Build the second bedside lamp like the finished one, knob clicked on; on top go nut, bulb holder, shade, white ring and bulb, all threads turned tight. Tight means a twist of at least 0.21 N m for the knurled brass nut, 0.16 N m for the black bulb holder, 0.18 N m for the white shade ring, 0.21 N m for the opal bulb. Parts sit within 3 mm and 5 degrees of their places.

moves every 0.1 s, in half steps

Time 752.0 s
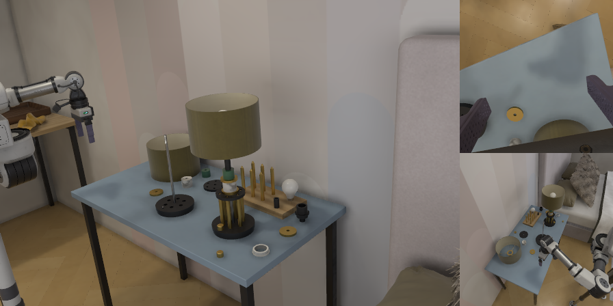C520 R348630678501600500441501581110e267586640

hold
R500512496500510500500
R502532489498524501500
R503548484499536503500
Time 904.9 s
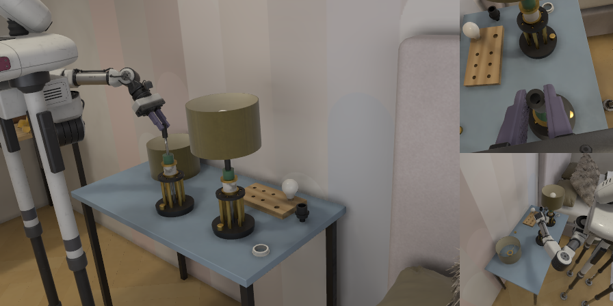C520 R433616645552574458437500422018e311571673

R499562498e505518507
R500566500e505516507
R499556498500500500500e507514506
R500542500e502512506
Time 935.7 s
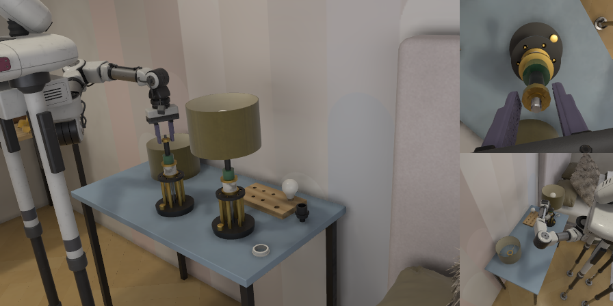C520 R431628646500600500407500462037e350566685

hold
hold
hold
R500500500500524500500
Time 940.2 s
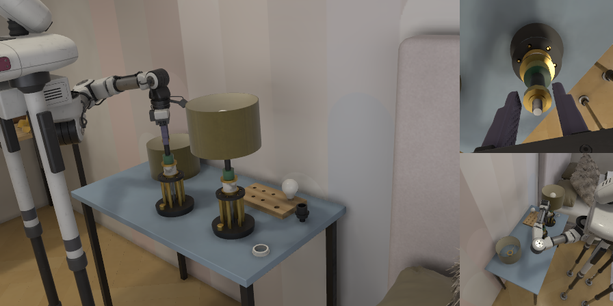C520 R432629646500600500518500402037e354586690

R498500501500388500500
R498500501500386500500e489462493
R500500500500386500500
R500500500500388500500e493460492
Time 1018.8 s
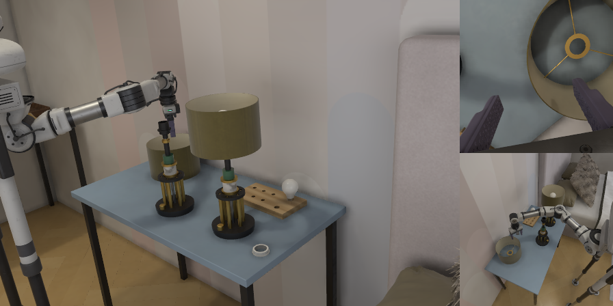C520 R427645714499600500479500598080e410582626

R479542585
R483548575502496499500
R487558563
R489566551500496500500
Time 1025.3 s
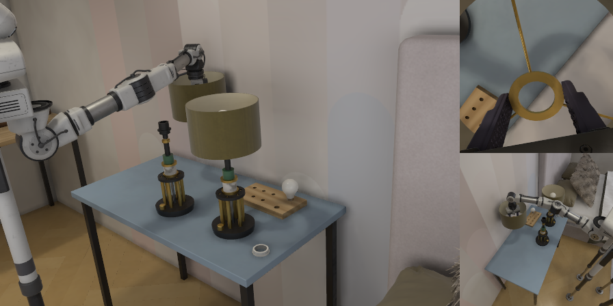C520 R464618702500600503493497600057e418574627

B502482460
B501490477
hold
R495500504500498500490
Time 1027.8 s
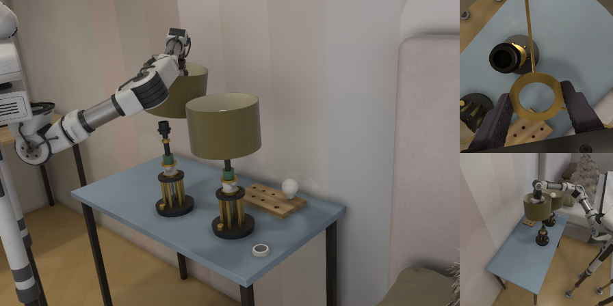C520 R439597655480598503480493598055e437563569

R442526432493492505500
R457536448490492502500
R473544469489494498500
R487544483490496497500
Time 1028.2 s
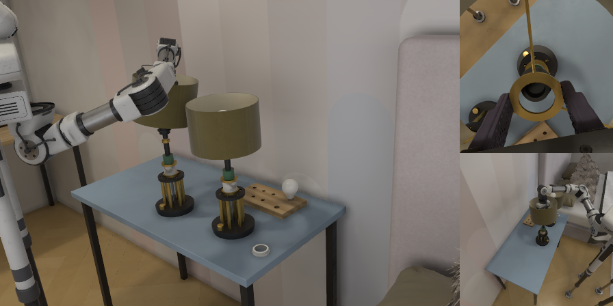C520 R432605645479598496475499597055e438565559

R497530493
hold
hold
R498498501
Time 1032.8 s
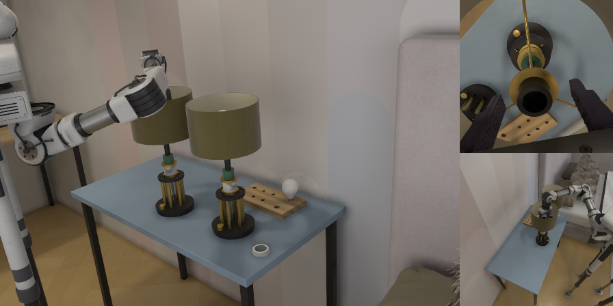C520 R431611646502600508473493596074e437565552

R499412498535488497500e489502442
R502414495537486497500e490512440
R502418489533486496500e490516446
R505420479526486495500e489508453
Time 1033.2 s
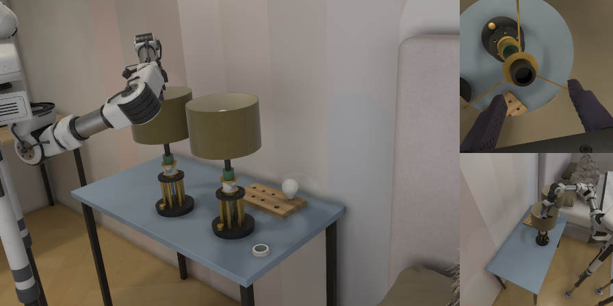C520 R431593645502595532464471588070e435566540

R505432468515486494500
R507444461507488495500
R510458453500488496500
R513468448498488494500
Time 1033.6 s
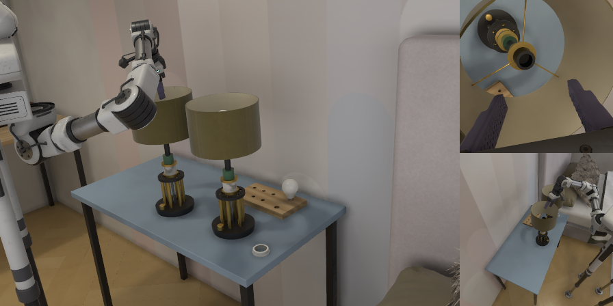C520 R433581637502592539455466582070e433567533

R512478442500488494500
R515490437500486496500e485518454
R517502432500486494500
R519512426498484494500
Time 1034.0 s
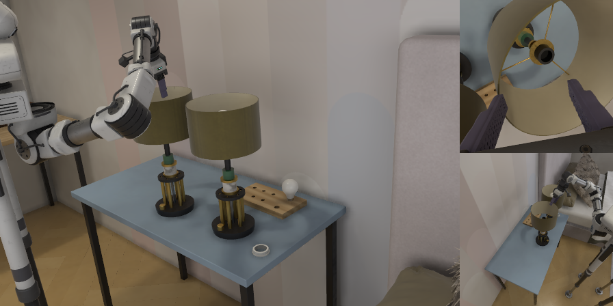C520 R435578625502592539446468578070e430571524

R521526419497482493500
R524538412499480492500e474562437
R527550408499480492500e459556426
R531558407498478490500e447548422
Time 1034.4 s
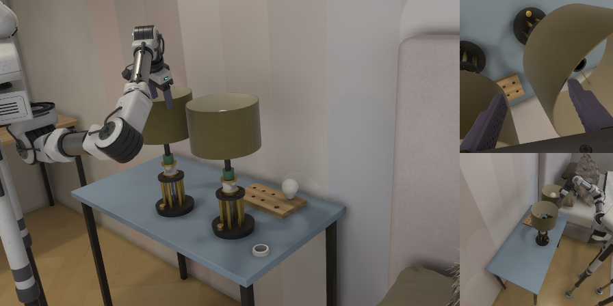C520 R440585607502592539434471570070e424582511

R533566411498476490500e448558430
R534574414498476490500e443556434
R536580420498476490500e444554442
R539582423498476490500e449556455
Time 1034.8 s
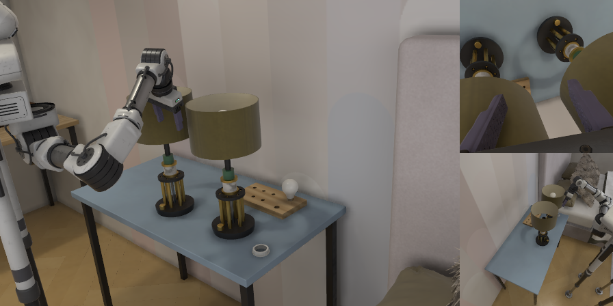C520 R447600590501592539422477558070e413593498

R542584429498476490500e458570469
R546590434498476488500e464574479
R550590440498474488500e469568486
R555590447498474490500
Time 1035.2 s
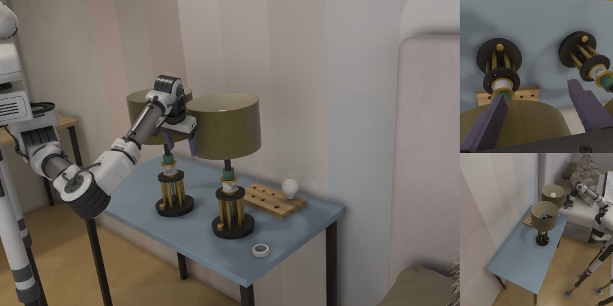C520 R456618576501592539411483543070e405608493

R560586454498476490500
R566584460498476488500
R573580466500476487500e502534512
R581578472500474487500e513524517
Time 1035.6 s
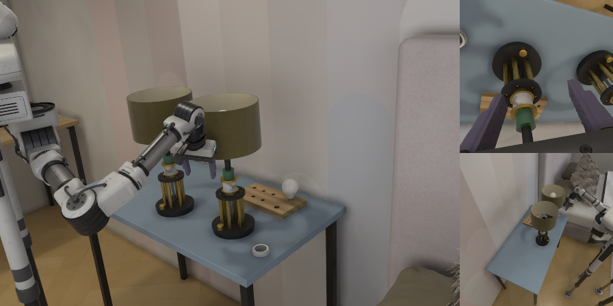C520 R469635568501592539404490527070e404618494

R587576476498474488500
R591574481496474489500
R592572484492476490500
R591574487483476489500
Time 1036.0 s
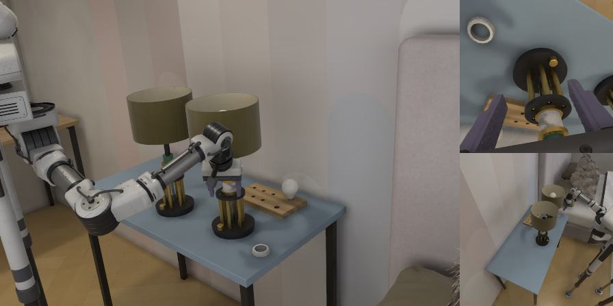C520 R486651564500593537400496509070e410621500

R584576490475476490500e554482546
R574580491473476491500e552480547
R564582493474480493500
R551582494476486494500
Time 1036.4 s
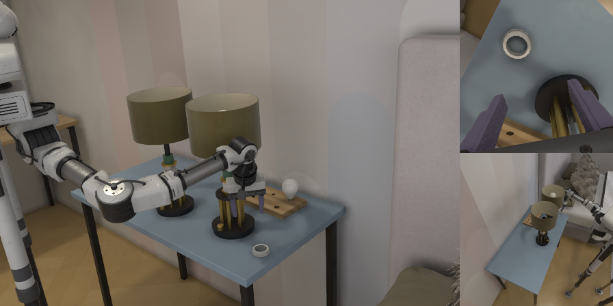C520 R501667561500598521400501492070e420619510

R539584496477492496500
R531588497476498498500
R521584499478500500500
R512572498482502498500
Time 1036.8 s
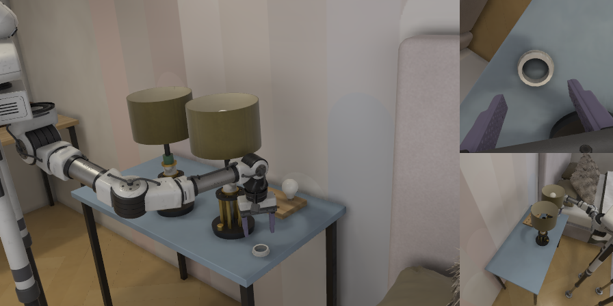C520 R507685560500600505401500488070e425622519

R506550498489502498500
R502522499
hold
hold
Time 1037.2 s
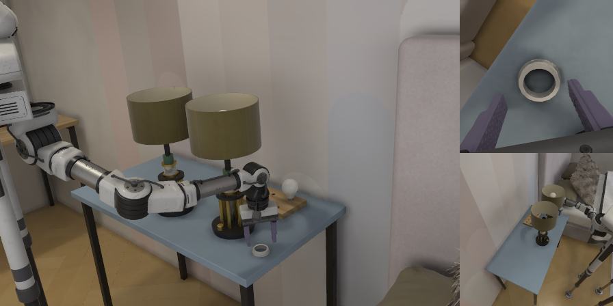C520 R508691560501600500401501489070e426624521

hold
R497514497498500501500
R495528491496500501500
R493534492
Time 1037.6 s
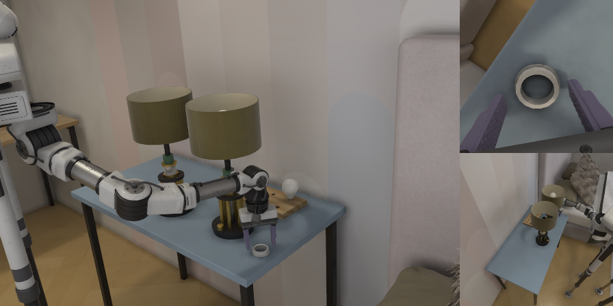C520 R507695559500600499401500489070e426625521

R497526497
R500514500
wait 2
R500500500500500500460
R500500500500500500460
R500500500500500500460
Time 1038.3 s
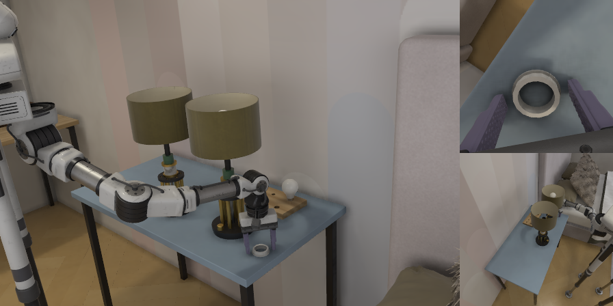C520 R507697558500600498401500489070e425627522

hold
hold
R500500500500500500460
R500500500500500500490
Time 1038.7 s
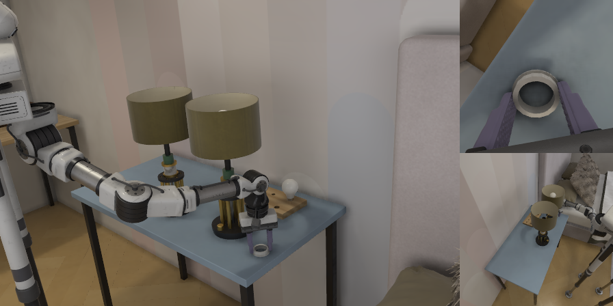C520 R507697558500600498401500489048e425627522

R500500500500500500490
R500500500500500500490
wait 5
R495478498504500499500
R486456497507496495500
R471436492514486491500
R455430487517476487500
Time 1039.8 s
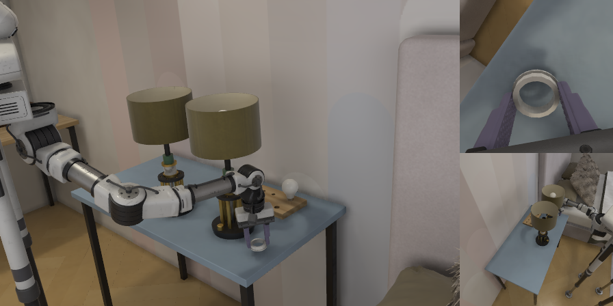C520 R504690558503600503401504485048e421626515

R443428485516470485500e434496420
R437430487513466484500e431494425
R431426488508462486500e437488434
R425422488500460489500e441480441
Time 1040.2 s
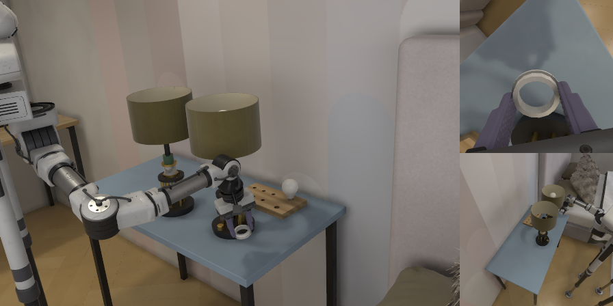C520 R492676555512598514408517464048e408625500

R420416487495460491500e446470448
R419414490492460490500e450464453
R419412494492460490500
R422412502493460492500
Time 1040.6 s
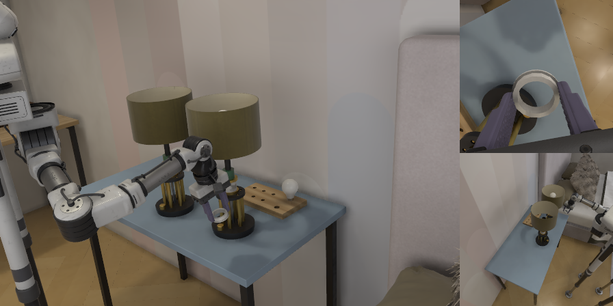C520 R476658553516598514423521440048e397619490

R428412508493460492500
R432414513493462492500
R438416517493464492500e482458481
R445416523495466491500e494454489
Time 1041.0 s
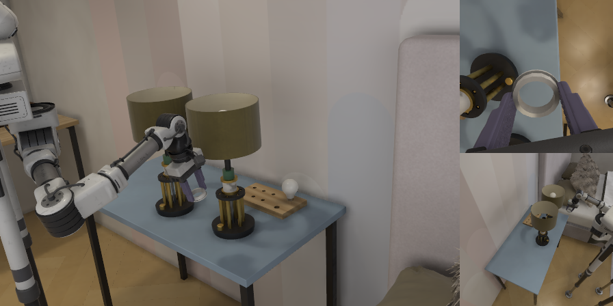C520 R462640555518597514443522421048e392611485

R450414532495464491500e504452494
R454414541495464491500e515454501
R458410548495462491500e524444506
R460408553494462489500
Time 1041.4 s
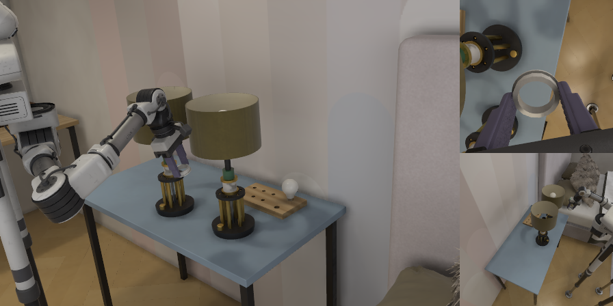C520 R453623563521596515466522409048e394601485

R463408561494462489500e524406512
R468410568494462489500e531408520
R472410573496460489500e543422535
R476414578496460489500e553440544
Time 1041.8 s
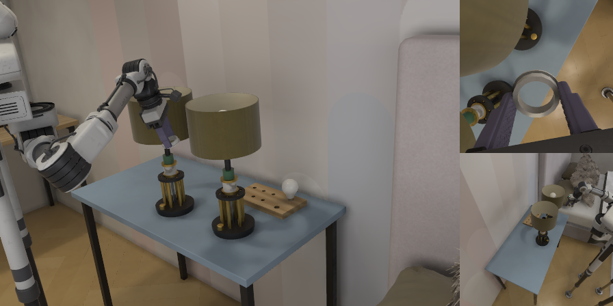C520 R446604576525595517493519402048e401585489

R480416582496460489500e556438552
R481420586496460489500e556440558
R483424590496460491500e556444564
R484430594498460490500e555448571
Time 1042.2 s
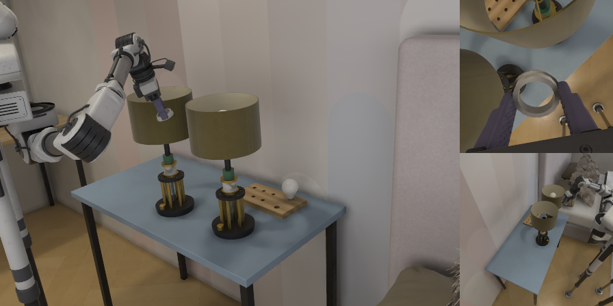C520 R442587593526594521522516404048e412572501

R485438596498460488500e552452575
R485446596498462488500e546456577
R485458596498464490500e542462578
R485468596498466490500e538468578
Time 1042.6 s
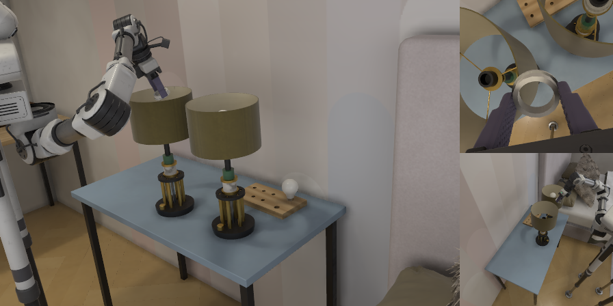C520 R439576613527593527548511413048e422563517

R485482591498468490500e540484577
R485496585499470492500e541500574
R484512577498472494500e535506566
R486524570494472496500e526502558
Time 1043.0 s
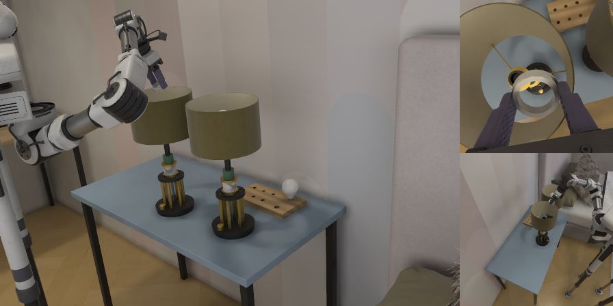C520 R436575630526592531566506425048e430561532

R485540561491472499500
R486552552487472500500
R488564543488472502500
R491570533488472502500e521528533
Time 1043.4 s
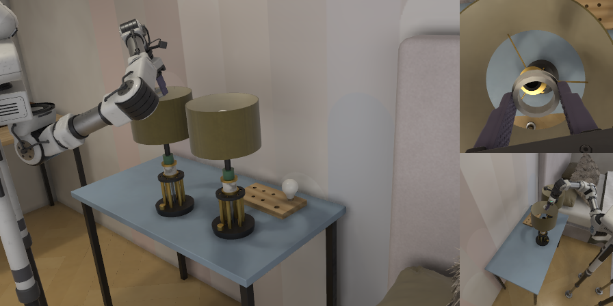C520 R433585641520594528580501440048e434564542

R492580524487470505500e517530523
R492584518487470505500e512524515
R495580508489476506500e510528509
R497562503491484505500e508524505
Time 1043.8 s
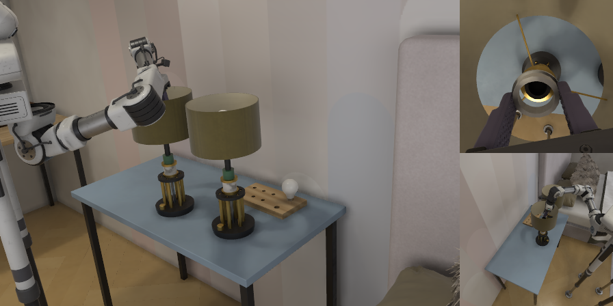C520 R432601645511597522590499456048e437569546

R497536499495490504500
R498512501498496501500
R500500500
hold
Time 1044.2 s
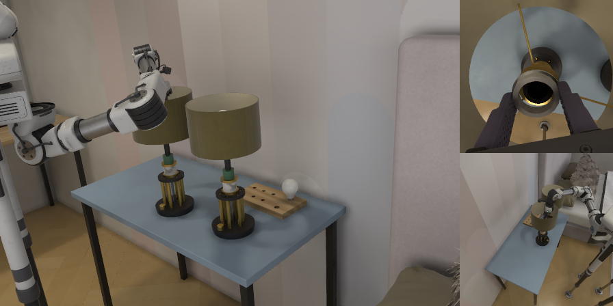C520 R431606645509597521592500460048e438571547

hold
R500512496
R500524494501500502500
R501522497
R503510503
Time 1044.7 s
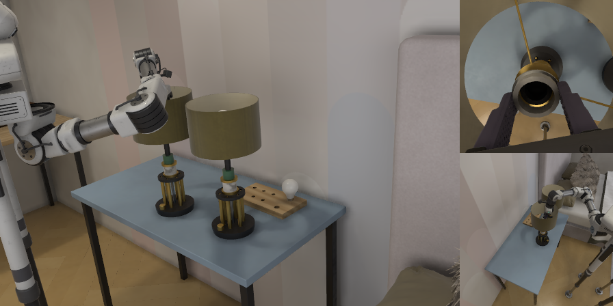C520 R431609644508597521592501460048e438574545

R502500506
R502500506496500501500
R501502504487500505500
R501504504478500510500
